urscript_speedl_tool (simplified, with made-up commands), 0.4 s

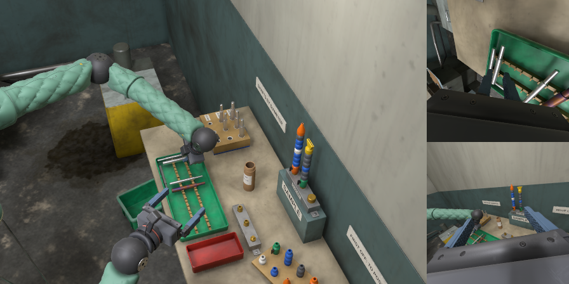R -99 1037 807, 57 7 82, 82 -2 -57, 110. L -133 1386 1307, -40 82 41, 25 53 -81, 23. Base. Camera 1459, -1 71 71, 100 2 0

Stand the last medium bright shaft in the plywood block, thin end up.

right: speedl(in_tool([0.000, -0.001, 0.000, 0.00, 0.00, 0.00]), a=5)
right: rq_move(0)
left: speedl(in_tool([-0.003, 0.001, 0.076, -0.01, -0.01, -0.02]), a=5)
left: rq_move(201)
set_base([0.000, 0.000, 0.000])
